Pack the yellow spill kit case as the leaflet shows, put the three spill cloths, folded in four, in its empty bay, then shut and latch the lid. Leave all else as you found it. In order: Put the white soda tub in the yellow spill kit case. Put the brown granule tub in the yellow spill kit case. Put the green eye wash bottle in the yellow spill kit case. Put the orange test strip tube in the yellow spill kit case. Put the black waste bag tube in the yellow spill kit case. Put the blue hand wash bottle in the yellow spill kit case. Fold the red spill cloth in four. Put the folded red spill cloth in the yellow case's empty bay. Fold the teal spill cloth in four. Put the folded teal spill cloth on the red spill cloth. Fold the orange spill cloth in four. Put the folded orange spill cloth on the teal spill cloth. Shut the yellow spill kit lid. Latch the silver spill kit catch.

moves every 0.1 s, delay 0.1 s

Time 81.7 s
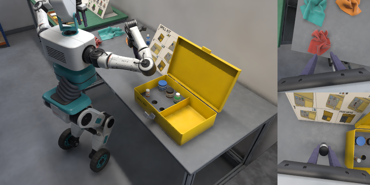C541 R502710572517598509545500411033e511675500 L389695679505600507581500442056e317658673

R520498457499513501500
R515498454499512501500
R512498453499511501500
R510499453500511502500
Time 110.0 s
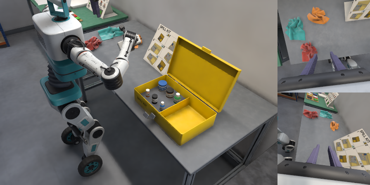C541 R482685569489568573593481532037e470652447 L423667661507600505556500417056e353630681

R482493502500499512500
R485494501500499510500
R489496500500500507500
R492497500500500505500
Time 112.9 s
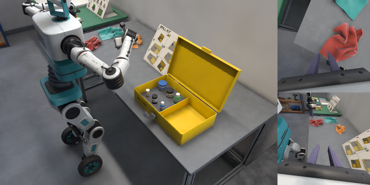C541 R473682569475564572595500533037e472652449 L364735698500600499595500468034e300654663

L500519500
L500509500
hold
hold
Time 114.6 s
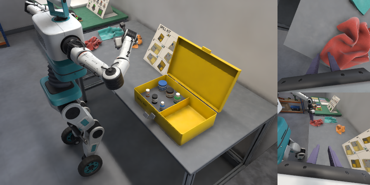C541 R473682569475564572595500533037e472652449 L364748699500600501595500468034e302653666

hold
L499502500
hold
hold
L499503500500500500493
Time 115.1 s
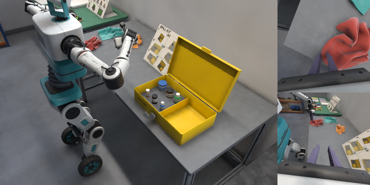C541 R473682569475564572595500533037e472652449 L365747699500600500595500467024e302653666

hold
hold
L498502500499500501495
hold
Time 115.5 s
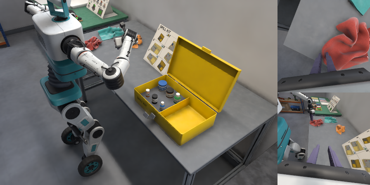C541 R473682569475564572595500533037e472652449 L365747699501600501595499467014e302653666

hold
hold
L499503500500499501495
hold
hold
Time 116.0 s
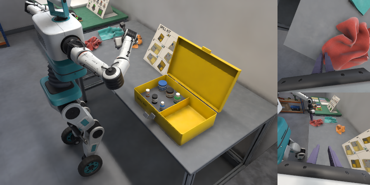C541 R473682569475564572595500533037e472652449 L365748699500600500595500468010e303653666

hold
L499502499500500500496
hold
hold
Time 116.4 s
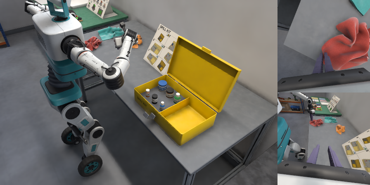C541 R473682569475564572595500533037e472652449 L365747699501600501595500468008e302653666

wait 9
L501493499499502501500
L504481497499504501500
L508468496500506500500e497504496
L510460496500507500500
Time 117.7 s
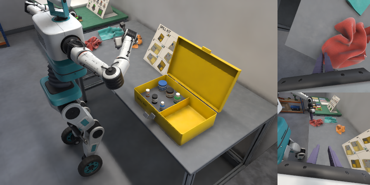C541 R473682569475564572595500533037e472652449 L365744698500600500594500465008e302653665

L511458495500508500500
L512459494500508500500
L513459494500509500500
L515460492500510500500
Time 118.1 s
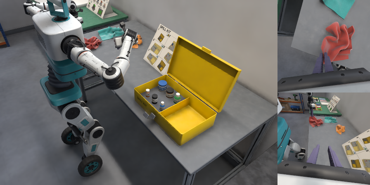C541 R473682569475564572595500533037e472652449 L370726696501600501589500455008e301654665

L517462491501512498500
L517464490502515496500
L518466490503516495500
L520467489503516495500
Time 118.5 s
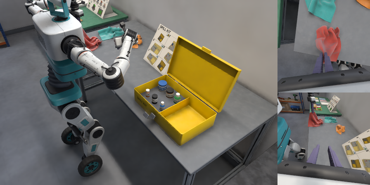C541 R473682569475564572595500533037e472652449 L378707692505600503578498437007e305653668

L521467488503517495500
L521467487503517495500
L521467487503516495500
L522467487503516494500
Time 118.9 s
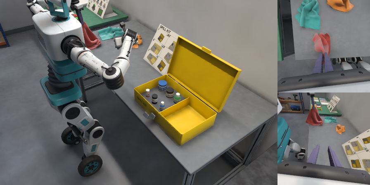C541 R473682569475564572595500533037e472652449 L386694687513599506562497421007e308652670

L522467487503516494500
L521467487503516495500
L521467487502517495500
L522468486502517495500
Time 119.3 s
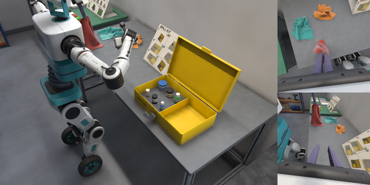C541 R472682569475564572595500533037e472652449 L396679681522597507541497409007e314648674

L522470484503516495500e516486506
L523472482503516494500
L523475481502516494500
L522479480501516495500
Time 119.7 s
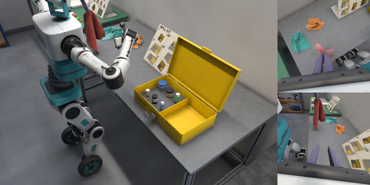C541 R473682569475564572595500533037e472652449 L406666675531595504517499401007e322643677

L522482480500517495500
L522484479499517495500
L521487478498517495500
L521489476498517495500
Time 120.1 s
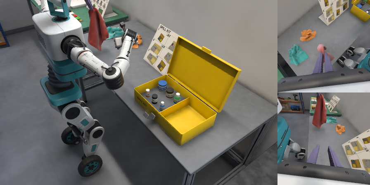C541 R473682569475564572595500533037e472652449 L417657664538592494488499401007e331637680

L522490475498516494500
L522490474497516494500
L522490474497517495500e517493502
L522491474498517495500e518491501
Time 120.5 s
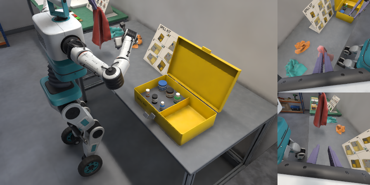C541 R473682569475564572595500533037e472652449 L425653655542589483467497406007e337636681

L522491474498517495500
L521491474498516495500
L521491474498516495500
L520491475498516495500
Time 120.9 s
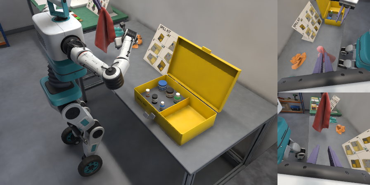C541 R473682569475564572595500533037e472652449 L435649643542585469444498417007e346632681

L515494481498513496500
L510495488499508497500
L505497494499504498500
hold
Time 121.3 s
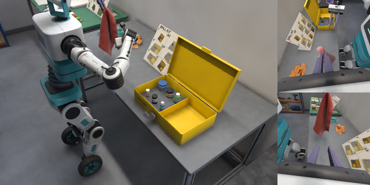C541 R473682569475564572595500533037e472652449 L442646635540582459428500430007e355631681

hold
hold
hold
hold
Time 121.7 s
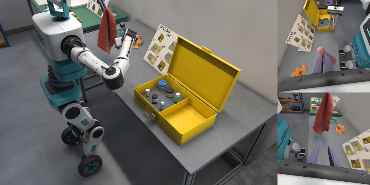C541 R473682569475564572595500533037e472652449 L442645635540582459428500430007e355631681

hold
hold
hold
hold
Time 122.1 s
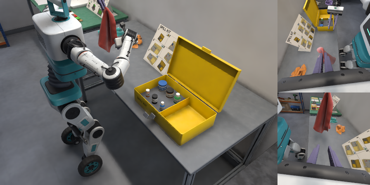C541 R473682569475564572595500533037e472652449 L442646635540582459428500430007e355631681

hold
hold
hold
hold
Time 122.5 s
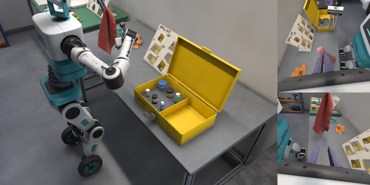C541 R473682569475564572595500533037e472652449 L442646635540582459428500430007e355631681

hold
hold
hold
hold
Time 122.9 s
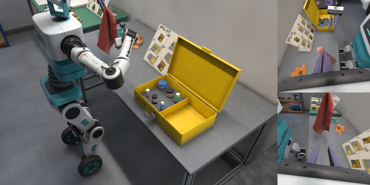C541 R473682569475564572595500533037e472652449 L442646635540582459428500430007e355631681

hold
hold
hold
hold
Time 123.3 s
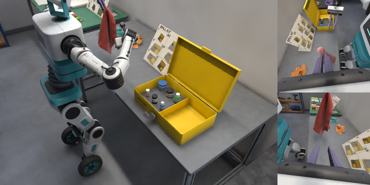C541 R473682569475564572595500533037e472652449 L442646635540582459428500430007e355631681

hold
hold
hold
hold
